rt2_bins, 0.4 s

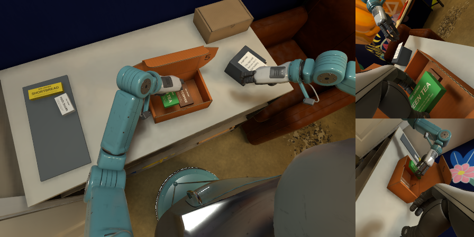R 432 -249 892, 35 -4 -94, 35 93 9, 35, tips 15 22 124, 21 72 126, 4 72 125. L 497 43 845, 29 2 -96, -4 100 1, 51, tips 15 -14 124, 21 -79 125, 4 -80 126. Base. Camera 207 145 1454, 28 -17 -95, -30 -95 8

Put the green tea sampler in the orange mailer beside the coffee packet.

0 128 128 128 128 128 128 163 128 128 128 128 128 128 128 128 128 129 125 83 128 128 127 159 128 128 128 128 128 128 128 128 128 128 128 128
